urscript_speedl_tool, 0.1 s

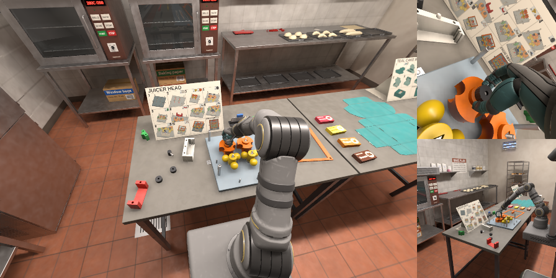R 99 619 558, 2 100 -1, -44 2 90, 34, tips 13 15 104, 17 62 105, 3 63 105. Base. Head -12 47. Camera 712, 0 73 68, 100 0 0

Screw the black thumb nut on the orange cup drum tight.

speedl(in_tool([0.000, 0.000, 0.000, 0.02, 0.01, -1.99]), a=5)
rq_move(146)
set_thumb([0.000, 0.000, 0.000])
set_index([0.000, 0.000, 0.000])
set_middle([0.000, 0.000, 0.000])
set_base([0.000, 0.000, 0.00])
set_head([0.00, 0.00])
